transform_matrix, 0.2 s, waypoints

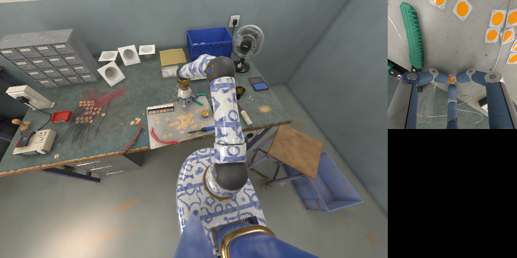R 613 61 764, 0 0 -100, -22 97 0, 18, tips 0 -17 133, 15 8 133, -15 8 133. Base. Camera 4 137 1480, 48 -11 -87, -22 -98 0
matrix: -0.975 -0.224 -0.003 0.613 -0.224 0.975 0.004 0.061 0.002 0.004 -1.000 0.764; gripper: 0.018; thumb: 0.000 -0.017 0.133; index: 0.015 0.008 0.133; middle: -0.015 0.008 0.133
base: 0.000 0.000 0.000

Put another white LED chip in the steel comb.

matrix: -0.975 -0.224 -0.003 0.613 -0.224 0.975 0.003 0.061 0.002 0.004 -1.000 0.763; gripper: 0.003; thumb: 0.000 -0.014 0.131; index: 0.010 0.006 0.130; middle: -0.011 0.006 0.130
